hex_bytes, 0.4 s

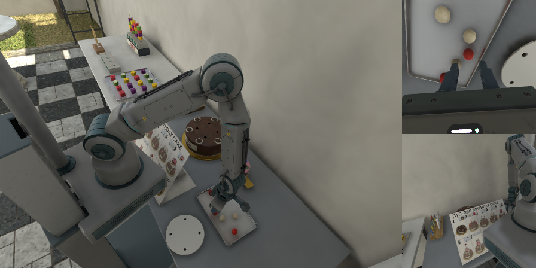R 110 812 404, -13 99 8, -56 -1 -83, 37. Base. Camera 882, 4 70 71, 100 -6 0

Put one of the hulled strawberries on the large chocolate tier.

8207FF8E77FC8007EAAAF800800800
